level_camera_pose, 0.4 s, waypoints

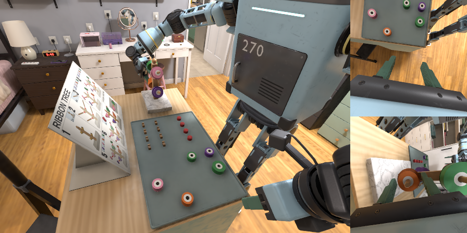R -112 425 853, 58 44 -69, 23 -90 -37, 61. L 193 337 161, -9 93 36, 97 1 23, 63. Base. Camera 530, 2 62 78, 100 -4 0
R472606463558544431523410463061 L548584290491593536597501523063 B500500500

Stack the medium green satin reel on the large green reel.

R471605466558544431523410463063
